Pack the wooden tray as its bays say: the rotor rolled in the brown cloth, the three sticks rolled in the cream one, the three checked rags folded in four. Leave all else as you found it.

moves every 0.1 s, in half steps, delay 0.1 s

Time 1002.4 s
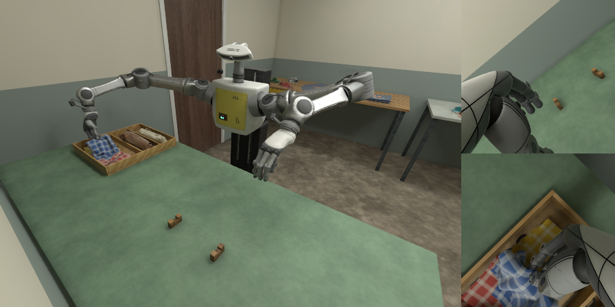C530 R328623504563564455437575519000t519552631i527563636m506560635r489555632e366559591 L532594394487598484564520574064t512489634i525409635m507409635r488409631e631539467

R494504508500500503500t502520490
Rt502520490
R502498501t502520489
Rt502520489
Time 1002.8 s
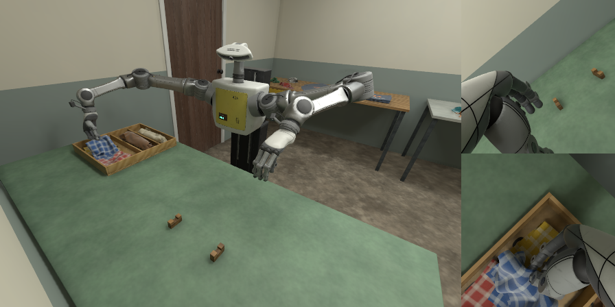C530 R326624505562565456436574519000t519552631i527563636m506560635r489555632e366560591 L532594394487598484564520574064t512489634i525409635m507409635r488409631e631539467

Rt502520490
Rt502520490
R503498500t502520490
R504496498t502520489
Rt502520489
Rt502520489
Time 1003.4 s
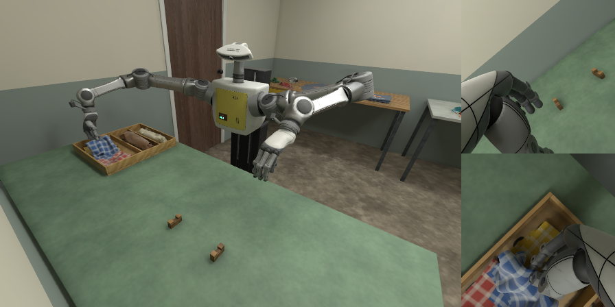C530 R327624505562565456436574519000t519552631i527563636m506560635r489555632e366560591 L532594394487598484564520574064t512489634i525409635m507409635r488409631e631539467

Rt502520490
Rt502520490
Rt502520490
Rt502520490
Rt502520489
Rt502520489
Rt502520489
Rt502520490
Rt502520490
Rt502520490
Rt502520490
Rt502520489
Rt502520489
Rt502520489
Rt502520490
Rt502520490
Rt502520490
Rt502520490
Rt502520489
Rt502520489
Rt502520489
Rt502520490
Rt502520490
Rt502520490
Rt502520490
Rt502520489
Rt502520489
Rt502520489
Rt502520490
Rt502520490
Rt502520490
Rt502520490
Rt502520489
Rt502520489
Rt502520489
Rt502520490
Rt502520490
Rt502520490
Rt502520490
Rt502520489
Rt502520489
Rt502520489
Rt502520490
Rt502520490
Rt502520490
Rt502520490
Rt502520489
Rt502520489
Rt502520489
Rt502520490
Rt502520490
Rt502520490
Rt502520490
Rt502520489
Rt502520489
Rt502520489
Rt502520490
Rt502520490
Rt502520490
Rt502520490
Rt502520489
Rt502520489
Rt502520489
Rt502520490
Rt502520490
Rt502520490
Rt502520490
Rt502520489
Rt502520489
Rt502520489
Rt502520490
Rt502520490
Rt502520490
Rt502520490
Rt502520489
Rt502520489
Rt502520489
Rt502520490
Rt502520490
Rt502520490
Rt502520490
Rt502520489
Rt502520489
Rt502520489
Rt502520490
Rt502520490
Rt502520490
Rt502520490
Rt502520489
Rt502520489
Rt502520489
Rt502520490
Rt502520490
Rt502520490
Rt502520490
Rt502520489
Rt502520489
Rt502520489
Rt502520490
Rt502520490
Rt502520490
Rt502520490
Rt502520489
R499502504t502520489
R494506508500500503500t502520489
R491506508502500504500t502520490
R493506510502498504500t502520490
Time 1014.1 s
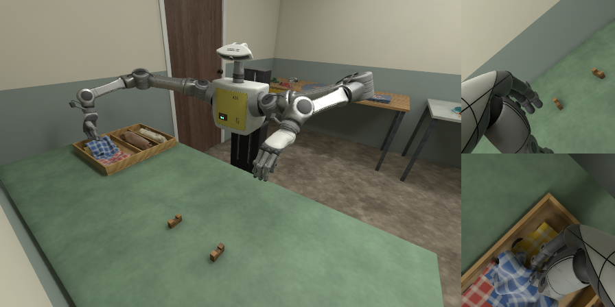C530 R326625506561566456435573519000t519552631i527563636m506560635r489555632e366560591 L532594394487598484564520574064t512489634i525409635m507409635r488409631e631539467

R494506508502498504500t502520490
R491506508t502520489
R491506508501500506500t502520489
R491508508t502520490
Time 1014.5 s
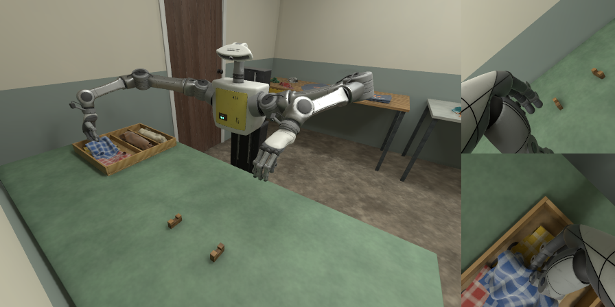C530 R323627507560568457433572520000t519552631i527563636m506560635r489555632e366561591 L532594394487598484564520574064t512489634i525409635m507409635r488409631e631539467

R493506510501498506500t502520490
R494506508t502520490
R495504506t502520489
Rt502520489
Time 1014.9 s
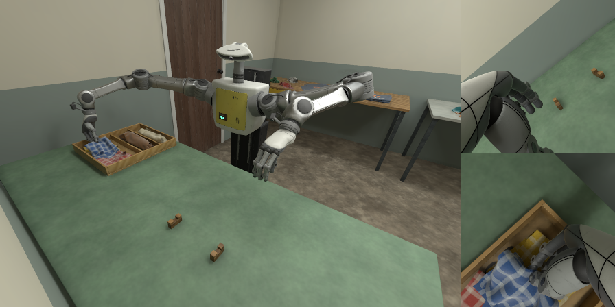C530 R322629509558570458431570519000t519552631i527563636m506560635r489555632e366561592 L532594394487598484564520574064t512489634i525409635m507409635r488409631e631539467

Rt502520489
Rt502520490
Rt502520490
Rt502520490
Rt502520489
Rt502520489
Rt502520489
Rt502520490
Rt502520490
Rt501517492i495482493m500493497r500501500
R500498503t500505498i496488496m500495498r500503500
R496498505t498490502i497498499m501502500r500508500
R496496505t497485503i498501499m501504500r500508500
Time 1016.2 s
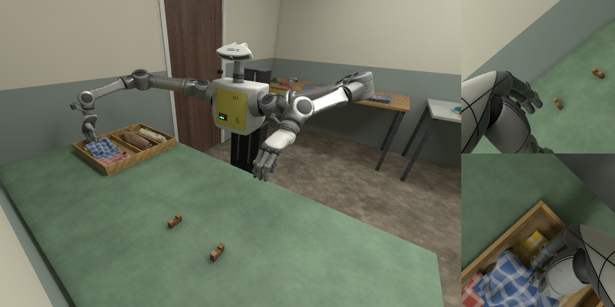C530 R321629509558570458431570519000t519551632i526563636m506560635r489557632e366561591 L532594394487598484564520574064t512489634i525409635m507409635r488409631e631539467

R495494506t498487503i499500499r500505500
R494494508t498490501i500505500m500505500r500505500
R495494506t499492500i500507500m500507500r500507500
Rt499491499i500510500m500509500r500509500
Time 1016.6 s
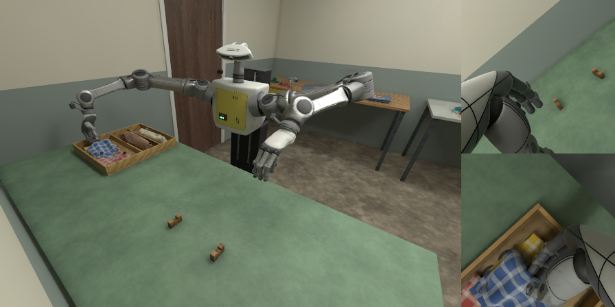C530 R320629510558570458431570519014t516535634i525565635m507566635r489566632e366562591 L532594394487598484564520574064t512489634i525409635m507409635r488409631e631539467

Rt499494500r500507500
hold
hold
R500498503502500501500
R495496506505502504500
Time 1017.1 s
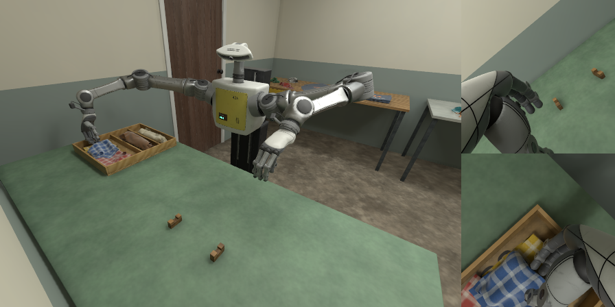C530 R319628510558570458431570519030t515528634i525574635m507574635r489574632e366562591 L532594394487598484564520574064t512489634i525409635m507409635r488409631e631539467

R489492511508504506500
R486488512511504509500
R489484511511504509500
R494482508511504509500
